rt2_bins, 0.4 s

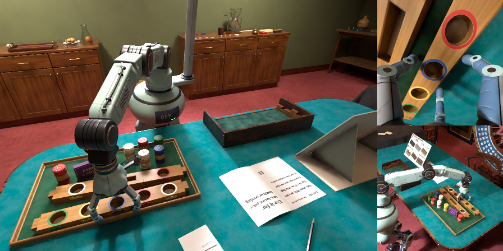R 552 -390 36, -1 0 -100, 98 -19 -1, 97, tips 0 -57 147, 49 28 147, -49 28 147. Base. Camera 1025 -402 558, -76 41 -51, 48 88 -2

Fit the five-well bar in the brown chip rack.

0 128 128 128 128 128 128 140 128 143 128 117 122 128 139 122 128 128 128 128
